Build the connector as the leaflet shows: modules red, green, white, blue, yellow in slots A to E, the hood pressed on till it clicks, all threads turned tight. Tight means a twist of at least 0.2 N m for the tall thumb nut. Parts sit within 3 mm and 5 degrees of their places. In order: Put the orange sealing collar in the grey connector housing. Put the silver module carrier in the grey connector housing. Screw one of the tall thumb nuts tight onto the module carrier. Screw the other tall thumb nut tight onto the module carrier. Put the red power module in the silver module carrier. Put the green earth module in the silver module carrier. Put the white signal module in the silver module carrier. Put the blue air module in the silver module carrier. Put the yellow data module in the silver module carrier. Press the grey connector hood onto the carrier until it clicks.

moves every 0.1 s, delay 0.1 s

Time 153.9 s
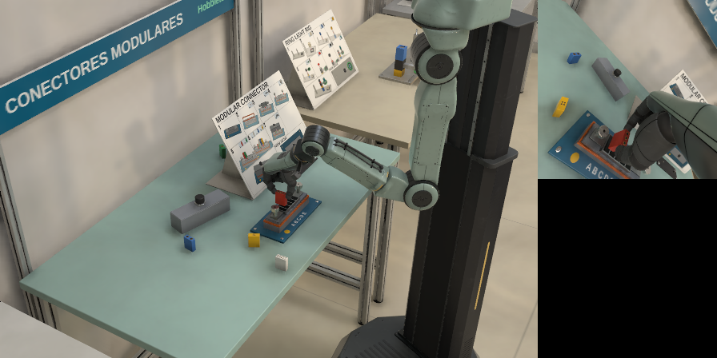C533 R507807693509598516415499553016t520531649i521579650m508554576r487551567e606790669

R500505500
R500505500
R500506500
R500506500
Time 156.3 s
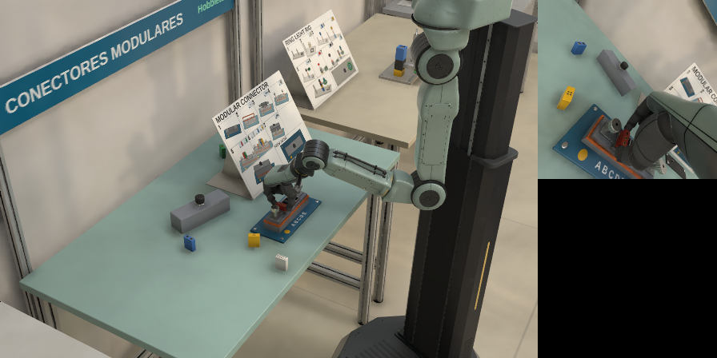C533 R507818693509598517415499553018t520529649i520581650m508554576r487551567e611790669

R500497500t500499500i500501500
R500485502500500501500t500495500i499504500
R499472506500501502500t500493500i499509500m500499506r500498505
R497464516500503505500t500491500i499511500m500498509r500498506
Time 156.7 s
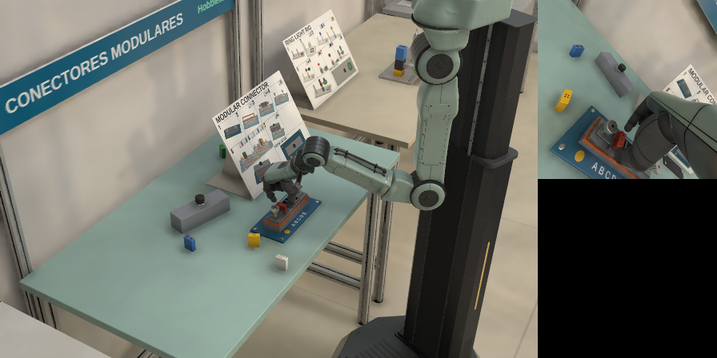C533 R507814694508598517416498554023t519526649i520584650m508554576r487551567e611790669

R495460526500505508500t500493500i500509500m500498509r500499506
R494462535500507510500m500500507r500499507
R493466540500508512500r500499506
R492469543500508512500m500501503r500499505
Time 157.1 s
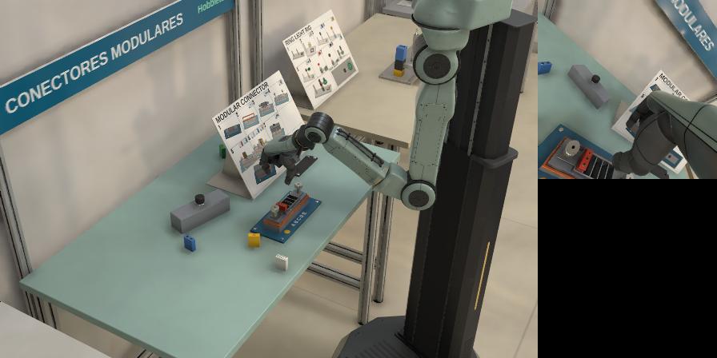C533 R504797707496599516421487561035t519518649i520594650m508552587r487549576e605790669

R492471544500509511500
R491471544500509510500
R490471543500509508500
R489472543500509507500
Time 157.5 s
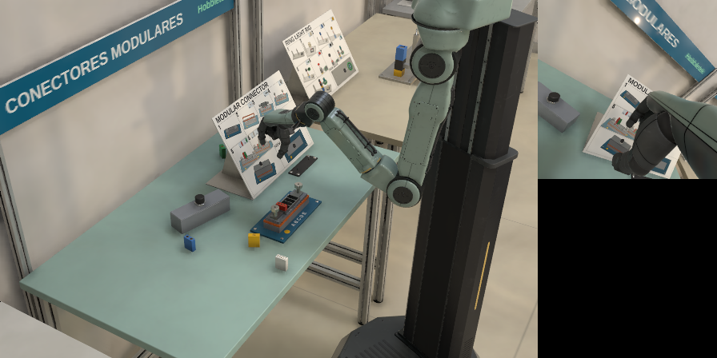C533 R500784726482597516433477570036t519518649i520594650m508552589r487548580e597789672

R488472544500509506500
R488472543500509504500
R488471543500509503500
R487471543500510503500
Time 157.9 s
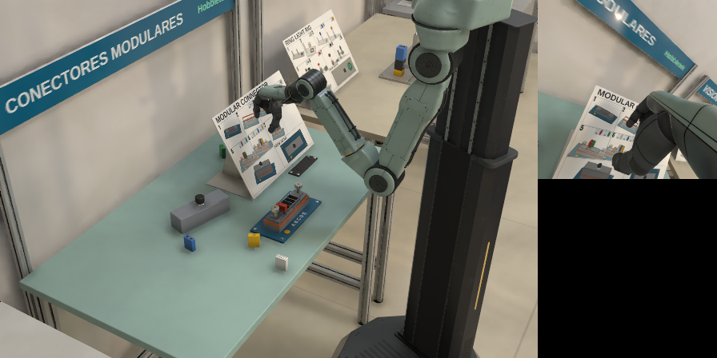C533 R494771745477596517445473579036t519518649i520594650m508552589r487548580e583786682

R487471543500510503500
R488471543500509502500
R488471543500509502500
R487471543499509502500
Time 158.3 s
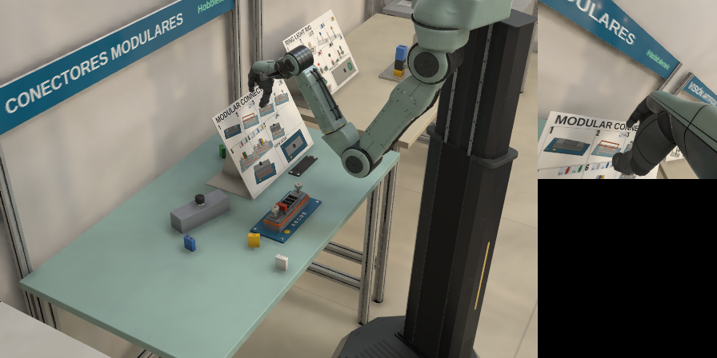C533 R489759765476595519458472586036t519518649i520594650m508552589r487548580e567779696

R487471543499509501500
R487472542500509501500
R487473540500509501500
R490478532500507501500
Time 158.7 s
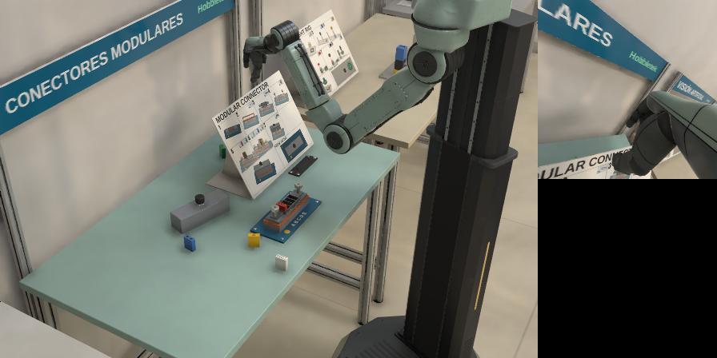C533 R483746784478595520470473592036t519518649i520594650m508552589r487548580e555767709

R493484522501505501500
R496492511501503501500
hold
hold
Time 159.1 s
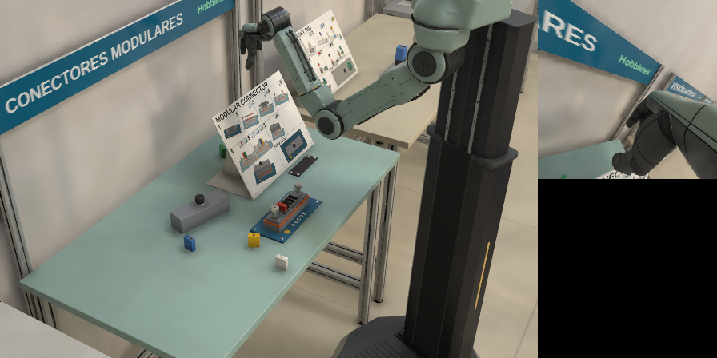C533 R480740793478595521477474594036t519518649i520594650m508552589r487548580e549758716

hold
hold
hold
B502500500
B508500500
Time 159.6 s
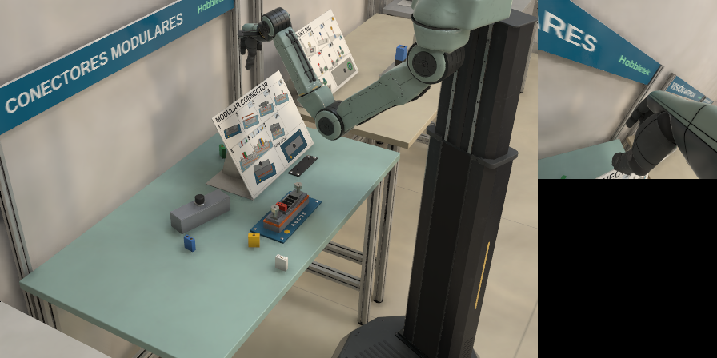C533 R480740792478595522477473593036t519518649i520594650m508552589r487548580e549759716

B517500500
B526500500
B534500500
B541500500
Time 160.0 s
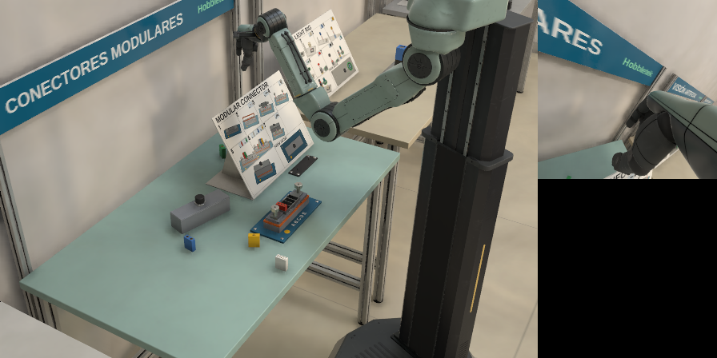C533 R475740789478595522477473594036t519518649i520594650m508552589r487548580e543759712

B547500500
B552500500
B556500499
B559500499
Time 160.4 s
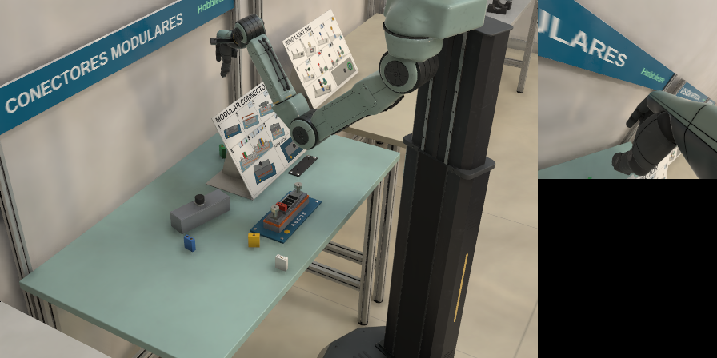C533 R458740777478595522477473594036t519518649i520594650m508552589r487548580e526759701

B560500500
B560500500
B559500499
B556500499
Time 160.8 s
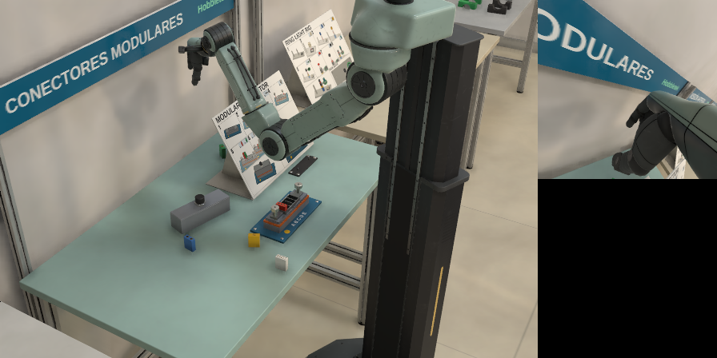C533 R436740762478595522477473594036t519518649i520594650m508552589r487548580e505759686

B552500500
B547500500
B541500500
B533500500
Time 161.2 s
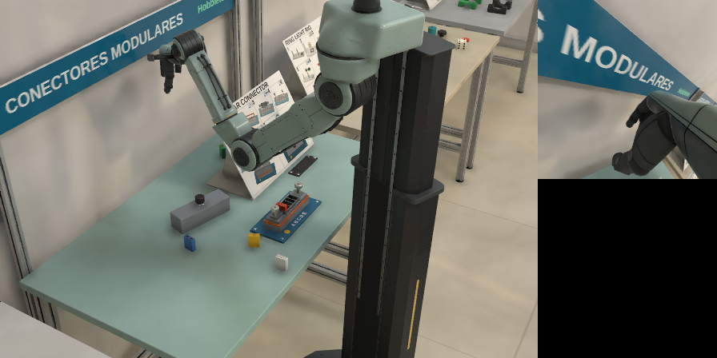C533 R417741749478595522477473594036t519518649i520594650m508552589r487548580e485759673

B525500500
B517500499
B508500499
hold
